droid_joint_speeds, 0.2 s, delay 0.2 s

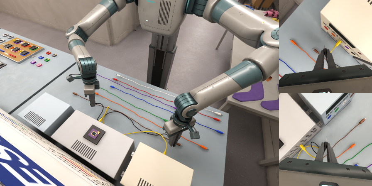R joints 63 26 -70 90 -126 93 -71, 687 -142 101, 19 -6 -98, -77 -63 -11, 13. L joints 95 44 -122 91 -99 58 -77, 683 351 97, 18 8 -98, 77 -63 9, 12. Torso joints 839. Base. Camera 932 290 729, -55 -28 -78, -46 89 1

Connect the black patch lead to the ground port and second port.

[0.07, -0.37, -0.09, -0.24, 0.10, -0.31, -0.71, 1.00, -0.04, -0.04, 0.10, 0.02, 0.15, -0.16, -0.88, 1.00, 0.000, 0.000, 0.000, 0.00]
